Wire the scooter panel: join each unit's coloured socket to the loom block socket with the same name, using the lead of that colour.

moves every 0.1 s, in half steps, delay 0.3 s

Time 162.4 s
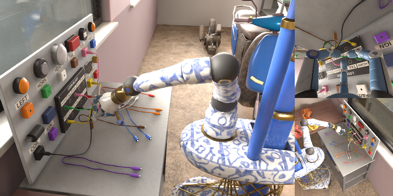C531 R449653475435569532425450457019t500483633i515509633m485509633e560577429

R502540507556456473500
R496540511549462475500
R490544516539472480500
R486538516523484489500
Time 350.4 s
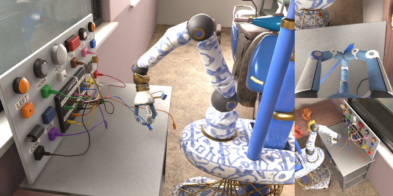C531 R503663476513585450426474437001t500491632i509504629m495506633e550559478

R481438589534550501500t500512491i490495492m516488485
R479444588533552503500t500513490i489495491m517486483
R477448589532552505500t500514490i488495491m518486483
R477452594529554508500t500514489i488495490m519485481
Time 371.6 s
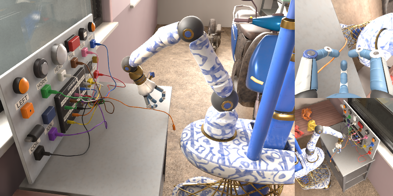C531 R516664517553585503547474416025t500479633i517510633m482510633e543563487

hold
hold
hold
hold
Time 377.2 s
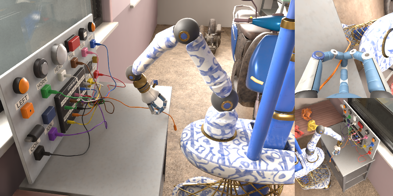C531 R520674517553585503547474416000t500493633i505503635m494504633e540565488

R499482502
hold
hold
hold
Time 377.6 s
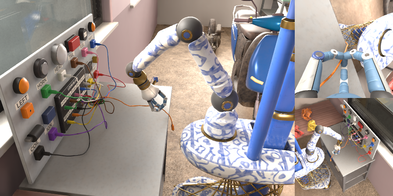C531 R520670517553585503547474416000t500493633i505503635m494504633e542564487

hold
hold
hold
hold
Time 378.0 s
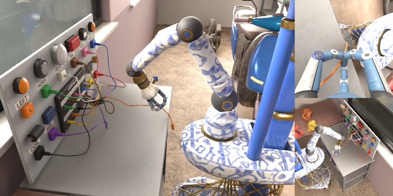C531 R520670517553585503547474416000t500493633i505503635m494504633e542564487

hold
hold
hold
R500490500
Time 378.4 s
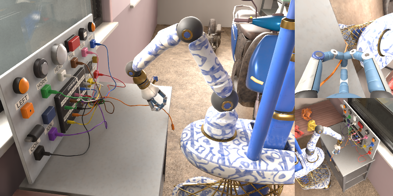C531 R520670517553585503547474416000t500493633i505503635m494504633e542564487

R500478500
R500460500
R499442497
R496426494
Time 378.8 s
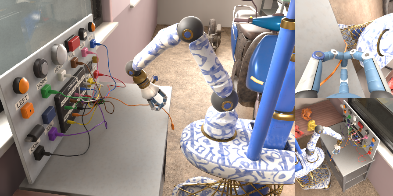C531 R520669517553585503547474416000t500493633i505503635m494504633e542563487

R491418488
R488420474500502500500
R482426460500506500500
R480444444499518502500
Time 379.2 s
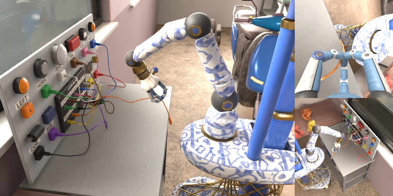C531 R520655516552585503547474416000t500493633i505503635m494504633e549560487

R478464431501532504500
R476480424500542506500
R475492421500546506500
R473500420500548506500
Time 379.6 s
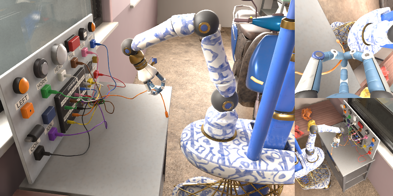C531 R515641504550586497537476410000t500493633i505503635m494504633e556557484

R471506420499548504500
R470510422497548501500
R468512423497548501500
R466514422496550501500
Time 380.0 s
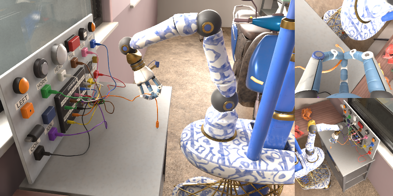C531 R510640487543588482506477403000t500493633i505503635m494504633e557557483

R463514423494550498500
R460516427493548495500
R461518429493546495500e484506484
R460518433494540498500e481508481
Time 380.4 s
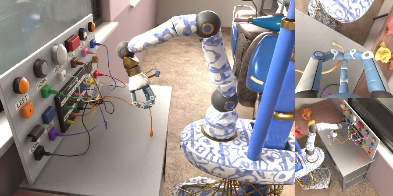C531 R503642473536588468476476406000t500493633i505503635m494504633e556557481

R461514437494528498500
R465512449496516499500
R472510460
R481508474
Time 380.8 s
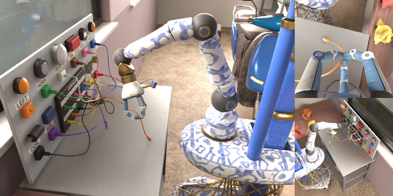C531 R495646458528585456449474418000t500493633i505503635m494504633e552559478

R488506485
R489508500
R488512515
R484522528
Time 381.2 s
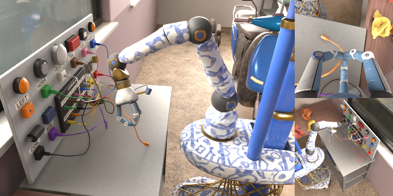C531 R489648450526585454445474421000t500493633i505503635m494504633e547561475

R482530534
R482538534
R484540528
R485542524
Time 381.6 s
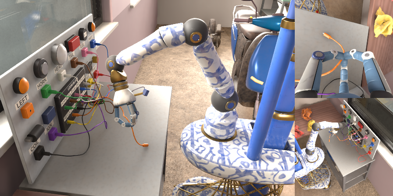C531 R487651454526585454445473421000t500493633i505503635m494504633e544562476

R486546523
R489550519
R493550514
R494550511
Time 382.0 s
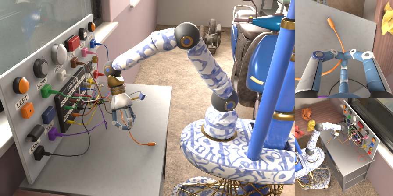C531 R483660460526584453445473421000t500493633i505503635m494504633e538566477

R495550509
R496546505
R499540504e481516493
R499528502
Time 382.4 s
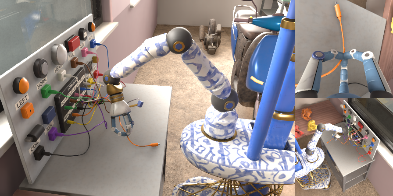C531 R481672463526585453445473421000t500493633i505503635m494504633e530572478

R500518500
hold
R500502500
hold
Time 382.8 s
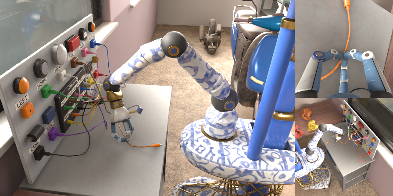C531 R481679463526585453445473421000t500493633i505503635m494504633e526575478

hold
hold
hold
hold
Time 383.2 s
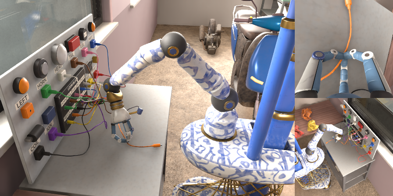C531 R481679463526585453445473421000t500493633i505503635m494504633e526575478

hold
R496500494
R490500486
R483500477
R478502471
R477502469
R477502469
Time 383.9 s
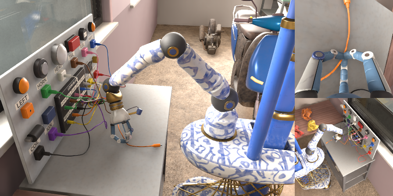C531 R480679462526585453445473421000t500493633i505503635m494504633e526576477

R478500471
R480502472
R485500478
R490500486i482490482
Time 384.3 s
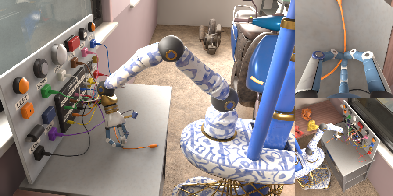C531 R475680455526585454445474421000t500493633i505503635m494504633e523579474

Rt500507493i489493487m511493489
R498500499t500495498i502501495m498500496
Rt500487501i511507498m489505499
R500500500t500486502i513508500m487507501
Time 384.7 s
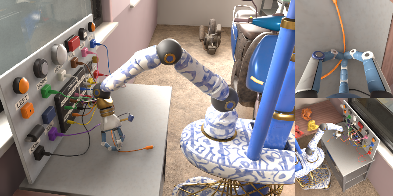C531 R472680451526585454445473421000t500493633i505503635m494504633e522580473

Rt500488501m489506501
Rt500496500i505503501m495503501
Rt500498500m499501500
hold
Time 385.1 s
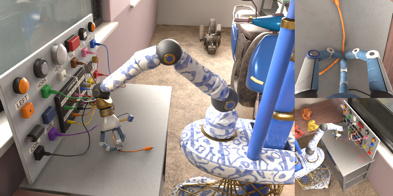C531 R472680451526585453445473421016t500483633i513508632m486508632e522580473

hold
hold
hold
Rt500500501
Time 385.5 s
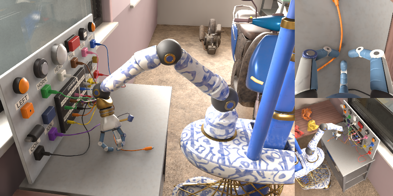C531 R472680451526585454445473421026t500479633i518510633m482511632e522580473

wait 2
R500496500
R500488500t500501500
R500474500t500501500
R500464500
R500460500
R500460500
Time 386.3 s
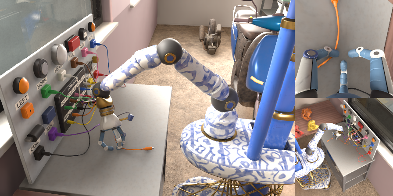C531 R472677451526585453445473421026t500479633i518510633m482511632e523579473

R500466500
R500474500
R500488500
R500496500
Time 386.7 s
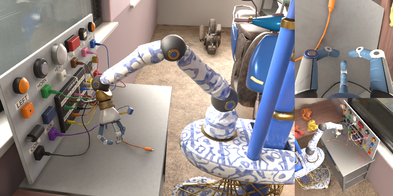C531 R471670451525585454445473421026t500480633i518510633m482511632e525577474

hold
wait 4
R504488501t500505500i496497500m504498500
R512474502502494501500
R532466505502478501500m504498500
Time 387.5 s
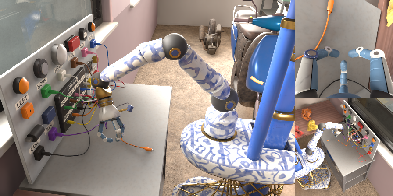C531 R472667451526585453445473421026t500480633i518510633m482511632e527575474

R555468507502460501500t500501499i497499498m502498499e529478491
R574488511502446501500t500505497i492496495m507496496e527480488
R582512514503440499500t500501499i498499499m502499499
R566534513501450496500t500503498i495497497m505497497
